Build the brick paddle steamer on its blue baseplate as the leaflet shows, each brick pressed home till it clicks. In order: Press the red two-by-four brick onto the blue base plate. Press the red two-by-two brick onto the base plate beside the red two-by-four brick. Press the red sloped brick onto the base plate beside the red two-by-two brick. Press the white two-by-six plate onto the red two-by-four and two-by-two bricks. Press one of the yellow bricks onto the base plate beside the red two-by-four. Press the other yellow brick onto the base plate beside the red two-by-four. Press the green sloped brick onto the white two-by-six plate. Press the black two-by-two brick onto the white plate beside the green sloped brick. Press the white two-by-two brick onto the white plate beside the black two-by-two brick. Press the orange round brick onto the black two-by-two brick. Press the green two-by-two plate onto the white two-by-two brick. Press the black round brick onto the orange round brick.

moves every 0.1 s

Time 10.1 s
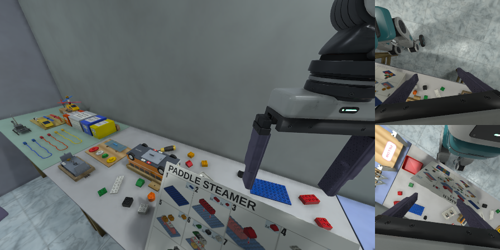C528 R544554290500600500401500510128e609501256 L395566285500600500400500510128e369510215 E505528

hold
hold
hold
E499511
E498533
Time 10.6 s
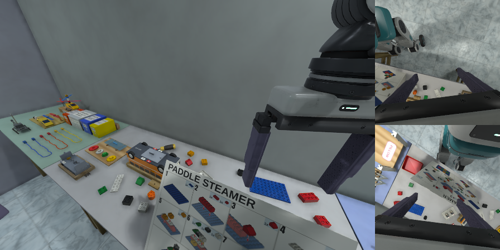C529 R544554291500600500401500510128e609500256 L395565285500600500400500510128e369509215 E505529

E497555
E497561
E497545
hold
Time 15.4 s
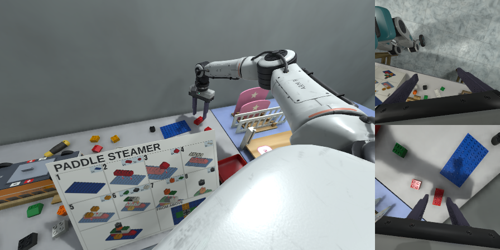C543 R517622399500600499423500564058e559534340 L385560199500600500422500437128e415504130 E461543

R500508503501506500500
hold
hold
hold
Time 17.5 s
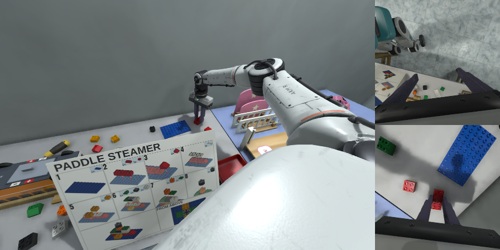C543 R517631400501600500426501568030e555539341 L385560199500600500422500437128e415504130 E461543

R500489500501500501500
R498478499
R487473493500504500500
R474475487499507500500
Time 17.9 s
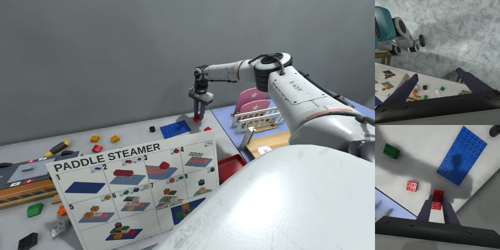C543 R514623399500600501428499569030e557535341 L385560199500600500422500437128e415504131 E461543

R464482483499509500500
R459491480500509500500e481491501
R458497479500509500500e478492500
R458499479500509501500
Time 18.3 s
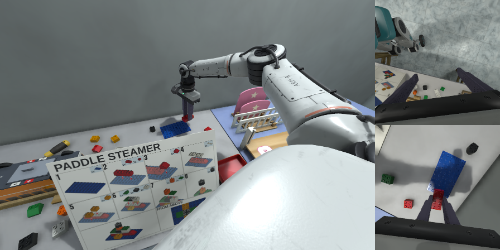C543 R499618392500600501437500577030e550530341 L385560199500600500422500437128e415504130 E461543

R458502479500509501500
R458506480500508500500
R463511482500508500500
R470515485500509501500
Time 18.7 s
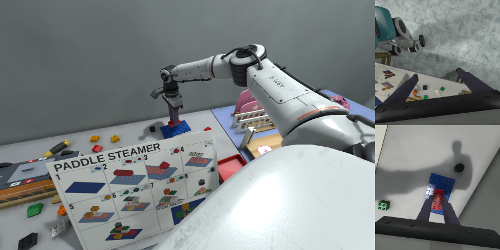C543 R479621382500600501449500586030e538531340 L385560199500600500422500437128e415504131 E461543

R481516491500508501500
R492514496500506500500
R498507499500503500500
R500502500
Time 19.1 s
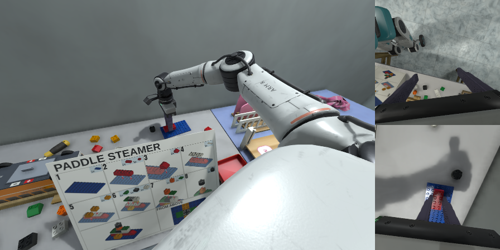C543 R474626379500600501457499590030e533534340 L385560198500600500422500437128e415504130 E461543

R500500500
hold
R500501500500501500500
R500503502
R500505504499502500500
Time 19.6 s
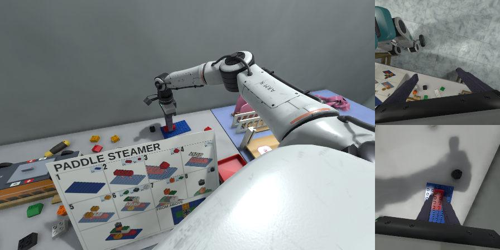C543 R474627379500600501458499591030e533535340 L385560199500600500422500437128e415504131 E461543

R500506503
R500506501
hold
R500502500
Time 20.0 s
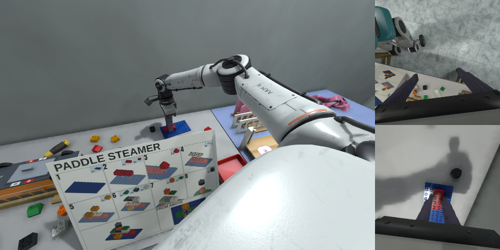C543 R474629380500600500459500591030e532537340 L385560199500600500422500437128e415504131 E461543

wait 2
R500506500
R500510500
R500515500
R500518500
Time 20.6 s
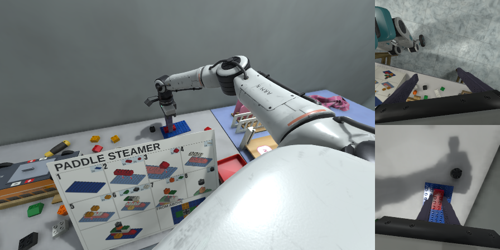C543 R474629381500600500459500591030e531538340 L385560199500600500422500437128e415504131 E461543

R500516500
R500515500
R500509500
R500504500
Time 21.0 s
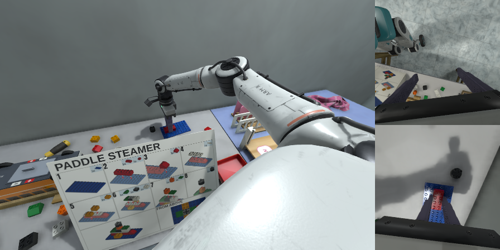C543 R474630381500600500460500591030e531538340 L385560199500600500422500437128e415504131 E461543

R500502500
hold
hold
R500501500500500500518
R500500500
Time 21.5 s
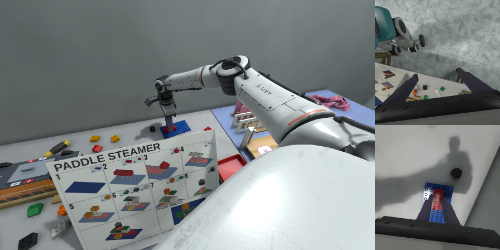C543 R474629380500600500460500591030e531537340 L385560199500600500422500437128e415504131 E461543

hold
hold
hold
hold
hold
